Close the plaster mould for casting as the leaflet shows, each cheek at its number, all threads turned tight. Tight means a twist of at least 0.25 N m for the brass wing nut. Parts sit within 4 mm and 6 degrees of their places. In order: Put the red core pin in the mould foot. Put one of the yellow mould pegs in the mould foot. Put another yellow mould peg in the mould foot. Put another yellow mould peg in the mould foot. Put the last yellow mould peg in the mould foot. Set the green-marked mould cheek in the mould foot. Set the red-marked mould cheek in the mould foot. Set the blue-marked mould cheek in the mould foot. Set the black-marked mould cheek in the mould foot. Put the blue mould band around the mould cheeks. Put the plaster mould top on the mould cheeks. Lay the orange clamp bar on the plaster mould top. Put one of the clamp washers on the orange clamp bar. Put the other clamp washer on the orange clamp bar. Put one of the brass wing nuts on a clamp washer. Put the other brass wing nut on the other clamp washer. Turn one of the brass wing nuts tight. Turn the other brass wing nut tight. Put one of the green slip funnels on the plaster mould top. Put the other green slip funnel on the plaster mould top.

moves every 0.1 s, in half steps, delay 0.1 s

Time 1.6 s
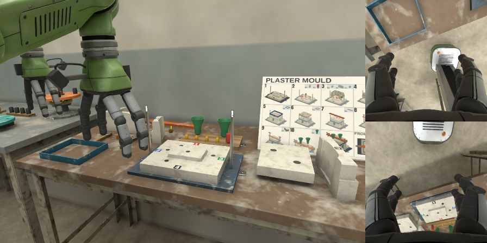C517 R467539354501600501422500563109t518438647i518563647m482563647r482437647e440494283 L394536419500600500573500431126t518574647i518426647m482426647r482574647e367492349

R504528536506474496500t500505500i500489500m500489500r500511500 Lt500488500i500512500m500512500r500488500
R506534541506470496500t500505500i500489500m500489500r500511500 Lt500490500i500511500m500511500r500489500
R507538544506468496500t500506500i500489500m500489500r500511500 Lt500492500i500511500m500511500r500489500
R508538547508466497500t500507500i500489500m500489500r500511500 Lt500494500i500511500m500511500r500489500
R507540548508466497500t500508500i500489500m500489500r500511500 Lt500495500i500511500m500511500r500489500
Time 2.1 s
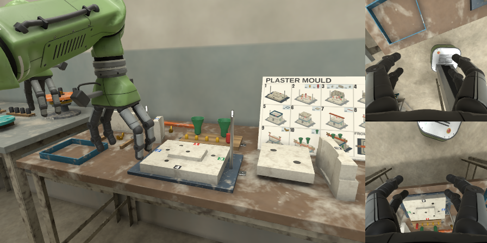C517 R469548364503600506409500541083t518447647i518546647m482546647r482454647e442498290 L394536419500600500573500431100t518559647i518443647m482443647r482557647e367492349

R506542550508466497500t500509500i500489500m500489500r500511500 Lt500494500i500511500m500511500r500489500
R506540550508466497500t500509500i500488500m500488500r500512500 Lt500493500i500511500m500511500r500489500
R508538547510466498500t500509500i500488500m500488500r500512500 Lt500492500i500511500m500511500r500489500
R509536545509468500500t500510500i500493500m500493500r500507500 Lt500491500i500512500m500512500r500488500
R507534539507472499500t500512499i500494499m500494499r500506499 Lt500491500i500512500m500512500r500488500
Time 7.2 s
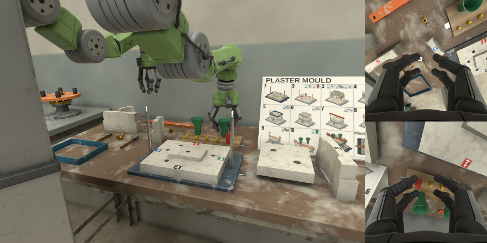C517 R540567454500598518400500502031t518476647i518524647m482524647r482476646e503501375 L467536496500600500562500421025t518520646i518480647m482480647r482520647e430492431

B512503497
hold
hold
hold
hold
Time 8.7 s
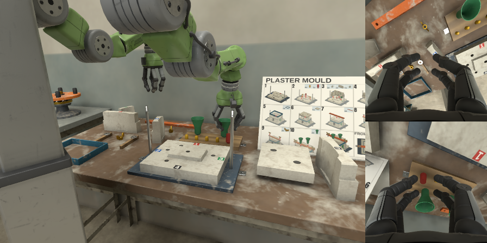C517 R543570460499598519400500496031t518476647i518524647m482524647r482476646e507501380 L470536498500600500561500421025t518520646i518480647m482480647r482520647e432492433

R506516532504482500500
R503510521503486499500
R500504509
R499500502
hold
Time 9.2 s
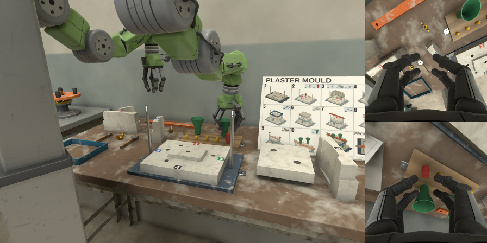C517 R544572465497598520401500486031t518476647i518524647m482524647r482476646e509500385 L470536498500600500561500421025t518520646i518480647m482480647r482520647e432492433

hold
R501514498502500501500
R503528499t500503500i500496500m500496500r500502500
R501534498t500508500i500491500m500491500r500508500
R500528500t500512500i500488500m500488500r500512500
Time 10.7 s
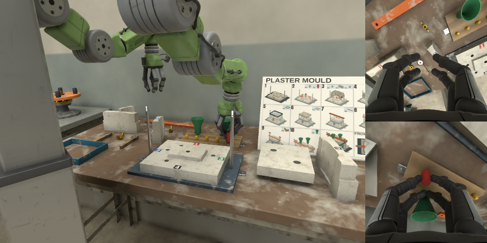C517 R544577465497598521401500486015t518485647i518516647m482506644r482492644e510501386 L470536498500600500561500421025t518520646i518480647m482480647r482520647e432492433

R492462485500502500500
R480464463500506500500
R465468444500510500500
R447466436500514500500
R432464435499514502500
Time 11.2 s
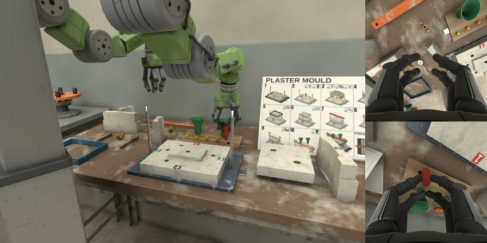C517 R537568456499598522400500493015t518485647i518516647m482506644r482492644e502503374 L470536498500600500561500421025t518520646i518480647m482480647r482520647e432492433

R419468435499514502500
R414476435499512502500
R411488428499512502500
R412498427497514501500
R420504431497512501500
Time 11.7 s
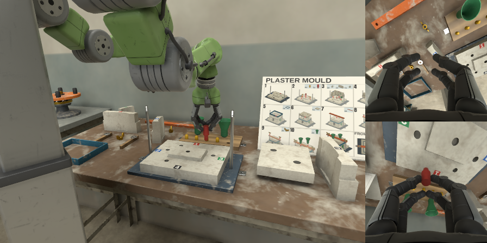C517 R515562438501598521400500505015t518485647i518516647m482506644r482492644e490505352 L470536498500600500561500421025t518520646i518480647m482480647r482520647e433492433

R431506441500510500500e481494430
R449508454500508500500e488494447
R466508470499506502500e495496466
R483506485e499500484
Re500500496
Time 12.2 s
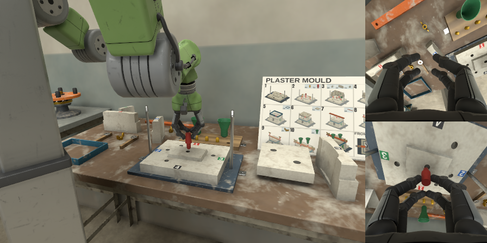C517 R504564428502598521401500512015t518485647i518516647m482506644r482492644e487504339 L470536498500600500561500421025t518520646i518480647m482480647r482520647e433492433

hold
hold
R499508497
R498518499502500501500
R498524499
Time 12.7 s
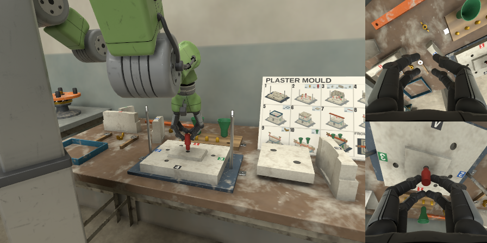C517 R504566428502598521401500511015t518485647i518516647m482506644r482492644e487505339 L470536498500600500561500421025t518520646i518480647m482480647r482520647e433492433

R498520499
R499512497
R498504499
hold
hold
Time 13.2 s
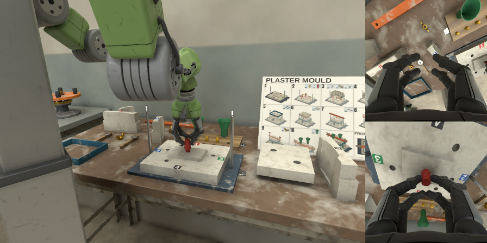C517 R503569428502598521401499511015t518485647i518516647m482506644r482492644e487506339 L470536498500600500561500421025t518520646i518480647m482480647r482520647e432492433

Rt500505499i500492498m500499500
Rt500502499i500497499r500501500
Rt500499500i500501500m500501500r500499500
Rt500499500i500501500r500498500
Rt500498500i500502500m500502500r500497500
Rt500498500i500502500m500503500r500497500
Rt500495500i500505500m500509501r500493501
Rm500511502r500491502
Ri500503499m500510502r500492502
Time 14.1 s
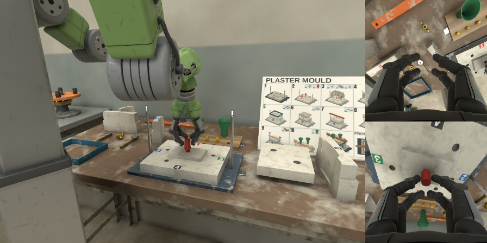C517 R503569428502598521401499511025t518480647i518520647m482512644r482486645e487506339 L470536498500600500561500421025t518520646i518480647m482480647r482520647e432492433

Rm500507501r500494501
Rm500504501
hold
R501496498
R501486498m500501500
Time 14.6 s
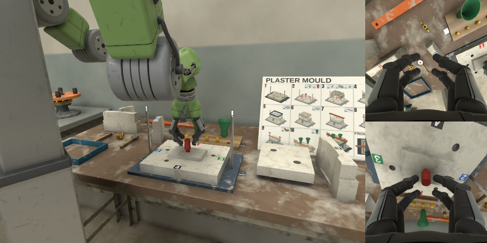C517 R503569428502598521401499511028t518478647i518522647m482521646r482479646e487506339 L470536498500600500561500421025t518520646i518480647m482480647r482520647e432492433

R501472498t500501499m500499500
R500464500i500498500r500501500
R503466504500502500500t500501500m500499500
R512484517500508500500
R526502533500514500500
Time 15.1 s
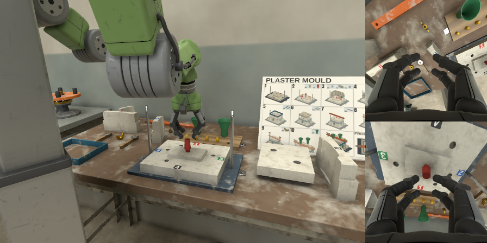C517 R504562429502598522401499513026t518479646i518521647m482520646r482479646e488504341 L470536498500600500561500421025t518520646i518480647m482480647r482520647e432492433

R541518552500520500500
R554528567500524500500
R565532580500528500500
R571532587499532497500
R572534588499534497500
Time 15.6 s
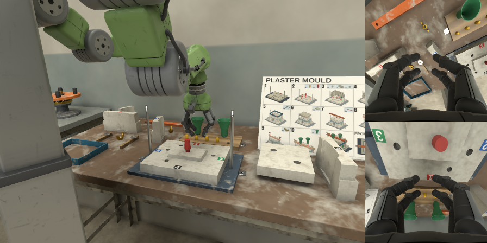C517 R518568446506598520406499533025t518479647i518520646m482520646r482479646e493507362 L470536498500600500561500421025t518520646i518480647m482480647r482520647e432492433

R571534587501534498500
R563530576503530499500
R554522563503524499500
R540516545501518498500
R525512530501512498500
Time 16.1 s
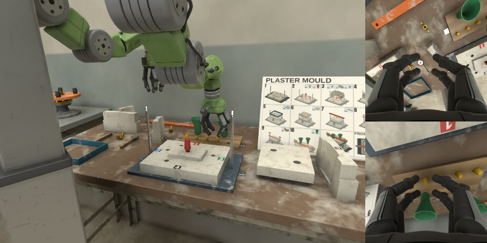C517 R535576466511598517417500556025t518479647i518520646m482520646r482479646e502504384 L470536498500600500561500421025t518520646i518480647m482480647r482520647e432492433

R511506514
R503500504502502501500
hold
hold
R499512497501500498500
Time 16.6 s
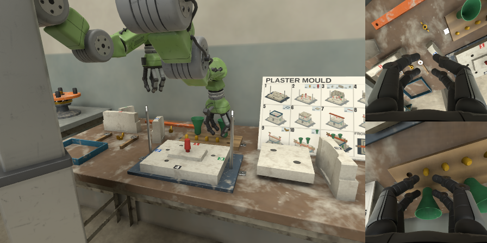C517 R537578469512598517420500560025t518479647i518520646m482520646r482479646e503503387 L470536498500600500561500421025t518520646i518480647m482480647r482520647e432492433

R499524497t500503500i500497500m500498500r500502500
R497528496t500505500i500495500m500495500r500504500
R499522497t500505500
R499512497t500505500i500495500m500495500r500504500
Rt500505500i500495500m500495500r500504500
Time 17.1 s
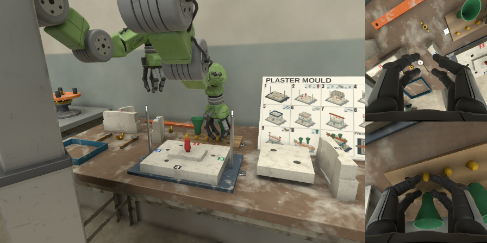C517 R537583469513598517420500560016t518484647i518516647m482516646r482483646e503504388 L470536498500600500561500421025t518520646i518480647m482480647r482520647e432492433

R499498497t500505500i500495500m500495500r500504500
Rt500501500i500499500m500495500r500504501
Ri500500499m500495500r500504500
Rt500500499m500495500r500505500
R499498497m500495500r500505500
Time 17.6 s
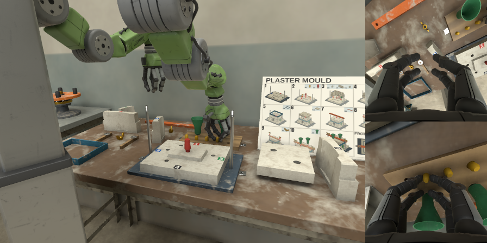C517 R537584469513598517420500560012t518487647i518515647m482509647r482489647e503504388 L470536498500600500561500421025t518520646i518480647m482480647r482520647e432492433

R499484497m500496500r500505500
R499470497500502500500m500497500r500505500
R496464491500504500500t500503499i500496499m500496498r500504498
R488462483500510500500t500506498i500491497m500492496r500508496
R473470460500524500500
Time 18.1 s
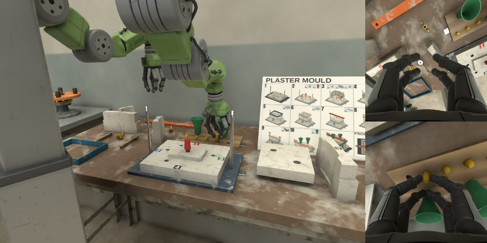C517 R536578468513598517421500561011t518487646i518514646m482506647r482493647e502504385 L470536498500600500561500421025t518520646i518480647m482480647r482520647e432492433

R463474439500538500500t500506498m500492496
R465474427500546500500
R477468426500550500500
R489470423497552501500
R496476419497552501500
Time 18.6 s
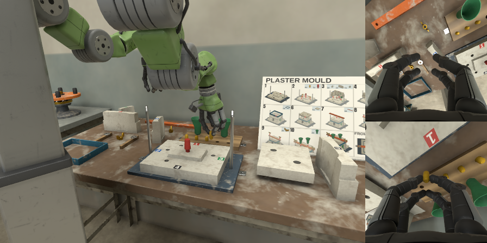C517 R529570452518598512449499586009t518488646i518514646m482505646r482493646e495507369 L470536498500600500561500421025t518520646i518480647m482480647r482520647e432492433

R496482406500558500500
R492486391500564500500
R492496391497562501500
R495508408497554501500
R500520437498538499500
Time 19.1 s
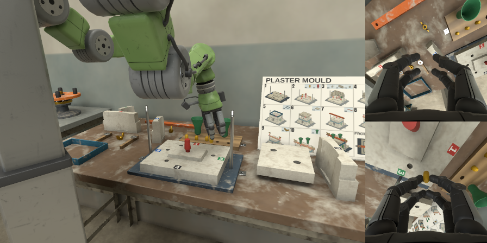C517 R527567427521598501498499600009t518488646i518514646m482505646r482493646e490509352 L470536498500600500561500421025t518520646i518480647m482480647r482520647e432492433

R500526464498522499500
R501520485
hold
hold
hold
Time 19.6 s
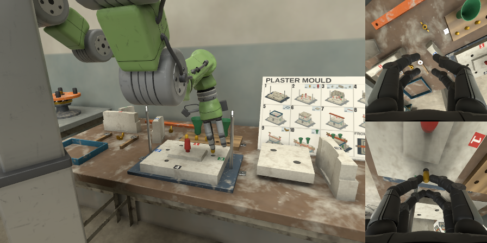C517 R528571420521598497512500599009t518488646i518514646m482505646r482493646e489510349 L470536498500600500561500421025t518520646i518480647m482480647r482520647e433492433

R497504496499500497500
R497512496499500493500
R499516497
R499516497
R499520497
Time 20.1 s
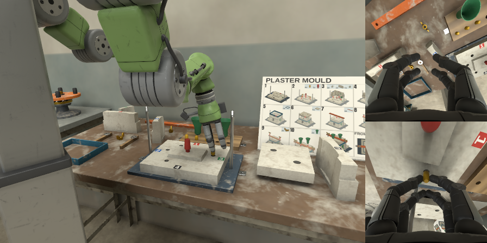C517 R528573420524597497512500599009t518488646i518514646m482505646r482493646e489510348 L470536498500600500561500421025t518520646i518480647m482480647r482520647e432492433

R498520499
R498512499
R499504497
hold
hold
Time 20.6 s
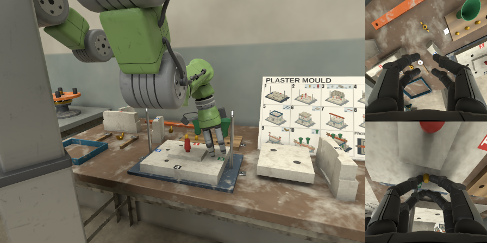C517 R528577420524597497512500599009t518488646i518514646m482505646r482493646e489511348 L470536498500600500561500421025t518520646i518480647m482480647r482520647e432492433

Rt500504499i500494498m500494498r500506498e499486497
Rt500501499i500498499m500498499r500502499
Rt500499500i500501500m500501500r500499500
Rt500499500i500501500m500501500r500499500
Rt500498500i500502500m500502500r500498500
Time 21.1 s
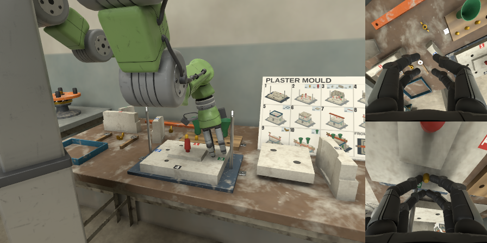C517 R528577420524597497512500599012t518487647i518515646m482506647r482492647e489510348 L470536498500600500561500421025t518520646i518480647m482480647r482520647e432492433

Rt500498500i500502500m500502500r500498500
Rt500495500i500506500m500507500r500493500
Ri500505500m500511500r500490500
Ri500502500r500492500
hold
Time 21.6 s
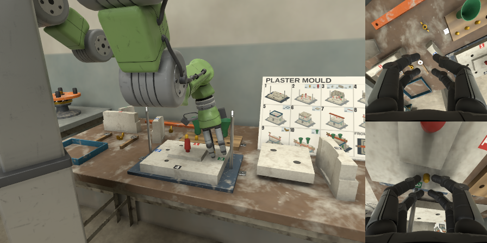C517 R528577420524597497512500599022t518481647i518520646m482515647r482484647e489510348 L470536498500600500561500421025t518520646i518480647m482480647r482520647e432492433

R498496499i500499500m500503500 L502500496
R498484499 L512510490499498502500
R500472500t500497500i500502500m500503500r500497500 L524520483499496502500
R504468506502504501500t500492500i500508500m500508500r500491500 L540532473498494504500
R508470515501510503500t500490500i500510500m500510500r500490500 L555542463496492504500
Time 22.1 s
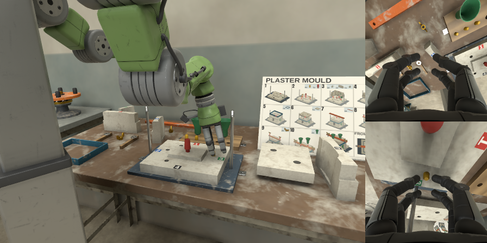C517 R528573420524597497512500599025t518479647i518520646m482520647r482480647e489509349 L473539496499600499563500422025t518520646i518480647m482480647r482520647e433493433

R517482533502522505500r500492500 L567554455495490506500
R530490551501532507500 L576560451495488506500
R549488549502536510500 L580564448493488505500e530518515
R566476533503538508500e536480563 L582566447493486505500e537522516
R581462503504540509500 L582564447493486505500
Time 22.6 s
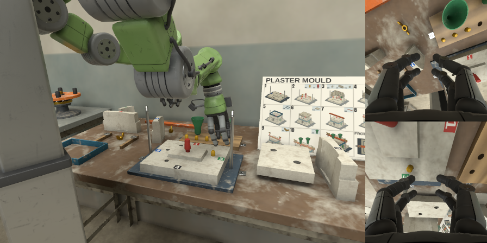C517 R536569430516598493536500593043t518471647i518529646m482529647r482471647e496508364 L492554484493600493570500429025t518520646i518480647m482480647r482520647e441497437

R589448473507540508500 L581560446494488504500
R590450442507544508500 L579564446494488504500
R584450426507546508500 L577560449494488504500
R578452416507546508500 L570554459495488502500
R572452415507544508500 L558546469496490500500
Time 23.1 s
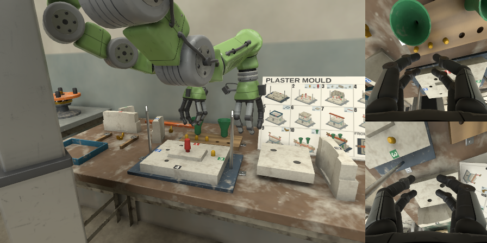C517 R558556419506600495569499572043t518470647i518530646m482529647r482471647e504503364 L513571470487598486577501437025t518520646i518480647m482480647r482520647e456498442

R561458423506540505500 L544534479496494500500
R550464436504534504500 L528524489498496499500
R537472454504526502500 L513512496
R525480468502518501500
R511490483
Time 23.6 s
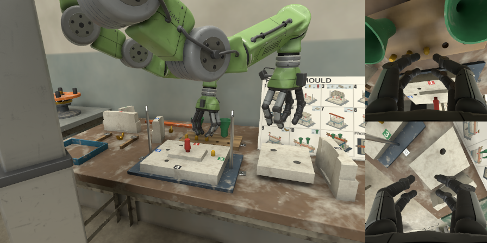C517 R572547402500600501588500547043t518470647i518530646m482529647r482471647e508500361 L522578466487598484580501440025t518520646i518480647m482480647r482520647e462498443

L496498500498500499500
hold
hold
hold
hold
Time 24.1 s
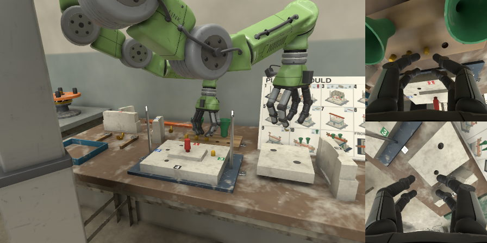C517 R573547401500600500589500546043t518470647i518530646m482529647r482471647e509500361 L521578467488598483580500440025t518520646i518480647m482480647r482520647e462498444

hold
R497498501 L497498501
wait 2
L498500499
hold
L499506497
L499516497
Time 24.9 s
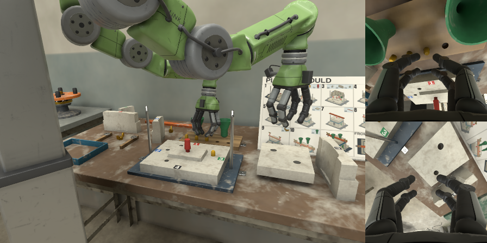C517 R573547401500600500589500546043t518470647i518530646m482529647r482471647e509500361 L522579467488598483580500440025t518520646i518480647m482480647r482520647e462498444

L496524498t500496500i500505500m500505500r500495500
L498524499
L498518499t500496500i500505500m500505500r500495500
Lt500496500i500505500m500505500r500495500
Lt500496500i500505500m500505500r500495500
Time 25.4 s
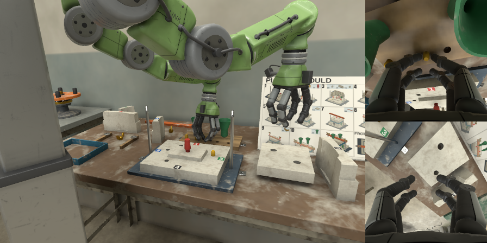C517 R573547401500600500589500546043t518470647i518530646m482529647r482471647e509500361 L521584466487598483580500440014t518515646i518485647m482485647r482515647e463500444

L498500499t500496500i500505500m500505500r500495500
Lt500501500i500501500m500506500r500494500
Lm500506500r500494500
Lm500506500r500494500
L498492499t500496499i500506498m500503498r500497498
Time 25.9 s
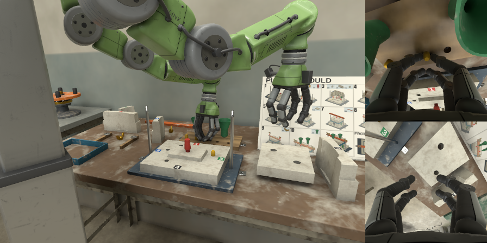C517 R573547401500600500589500546043t518470647i518530646m482529647r482471647e509500361 L521584467488598483580500440013t518515646i518487647m482493647r482507647e463500444

L498478499t500493498i500511496m500507496r500493496
L498468499500504500500i500510496
R496498498 L497464496500512500500t500495499i500507498m500504498r500496498
L495468493500528500500t500496499i500505498m500503499r500497499
L491474487500544500500
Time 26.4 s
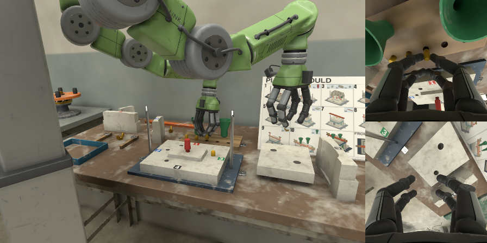C517 R573547401500600500589500546043t518470647i518530646m482529647r482471647e509500361 L521577466486598485574500433010t518514647i518488647m482494646r482506646e462498443

L488480483500558500500i500506498e496506487
Re500494500 L487484482500566500500e493512483
L487486482499570502500e491510482
L485488481499570502500e489508481
L486490479500570500500e485510481
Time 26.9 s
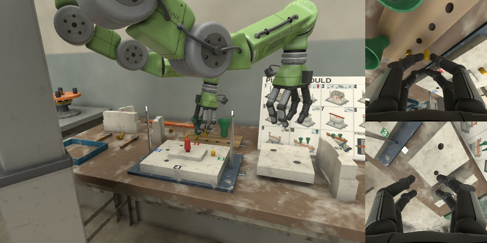C517 R573547401500600500589500546043t518470647i518530646m482529647r482471647e509499361 L518573462480598495524500403010t518514647i518488647m482493646r482507646e459500438

L484490479500570500500i500507497m500504498r500496498e479510480
L484488479500570500500t500495498i500508497m500505497r500495497e477512479
Re502500501 L483488480499572502500t500494498i500509497m500506497r500494497e472516479
L481490479499572502500t500493497i500510496m500507497r500493497
L482490478500570500500
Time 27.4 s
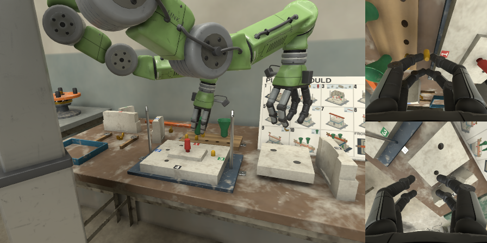C517 R573547401500600500589500546043t518470647i518530646m482529647r482471647e509499361 L514570457481598508460500408010t518514647i518488647m482494646r482506646e451504433

L482488478500570500500
L480488477499570502500i500509497
L479486479499570502500
L479486479500570500500
L482486478500572500500
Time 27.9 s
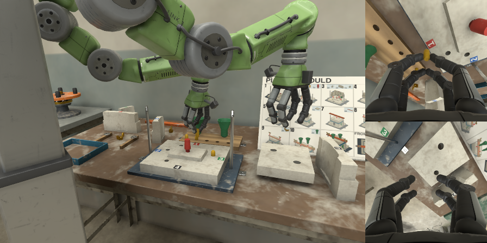C517 R573547401500600500589500546043t518470647i518530646m482529647r482471647e509499361 L510566451490598519413500451010t518513646i518488647m482494646r482506646e440507429

L482488478499572502500
L482488478499570502500
L481486479500570500500
L481486479500570500500
L483486480498572499500
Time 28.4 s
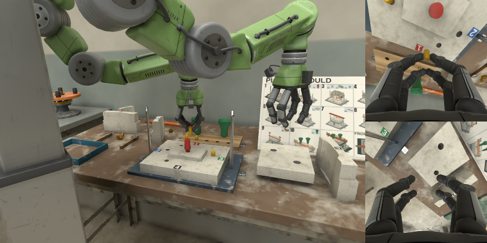C517 R573547401500600500589500546043t518470647i518530646m482529647r482471647e509499361 L506563446503598521401500514010t518513646i518488647m482494646r482506646e427508427

L486488484499556502500
L493494492499528502500
L499498497t500495499i500509497m500505498r500495498
Lt500497499i500507498m500503499r500497499
hold
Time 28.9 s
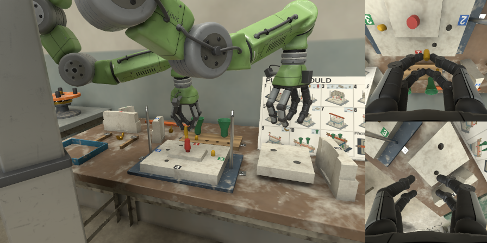C517 R573547401500600500589500546043t518470647i518530646m482529647r482471647e509499361 L504562444507598519408500538010t518514647i518488647m482494646r482506646e423509427

L494496495500516500500
L488490487500544500500t500495498
L485486481500564500500
L484486479500570500500
L483486480500570500500
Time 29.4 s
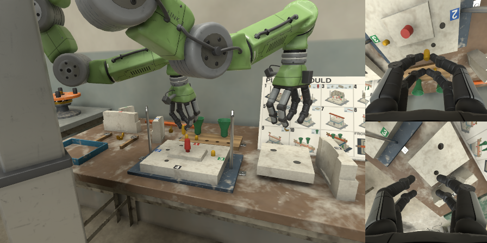C517 R573547401500600500589500546043t518470647i518530646m482529647r482471647e509499361 L502559440514598515430500571010t518514647i518488647m482494646r482506646e417509426

L483486480500570500500i500507497m500505498r500495498
L484488479500572500500t500494498i500508497
L486490479500572500500i500509496m500506497r500494497
L485490477498570499500t500493498i500510496m500507497r500493497
L483492476498570499500
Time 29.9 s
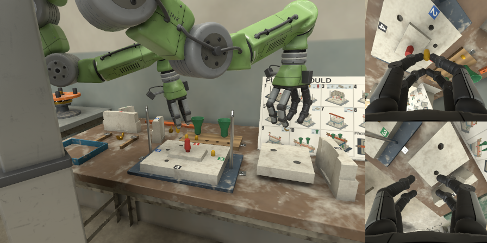C517 R573547401500600500589500546043t518470647i518530646m482529647r482471647e509499361 L499556435521598503487500599010t518514647i518488647m482494646r482506646e410508425

L481494475500572500500
L481496475500572500500t500493497
L482498473500570500500
L481502470499570502500
L482504469500572500500
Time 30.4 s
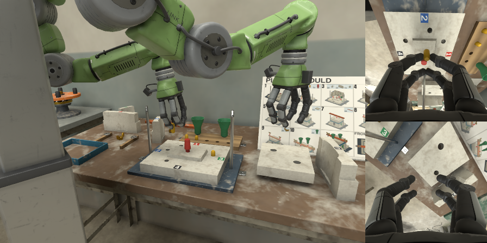C517 R573547401500600500589500546043t518470647i518530646m482529647r482471647e509499361 L494556427518598490549500587009t518513647i518488647m482494646r482506646e408508424

L480508468500572500500
L480512468500572500500
L480514468500572500500
L479516470500570500500
L480518472499570502500
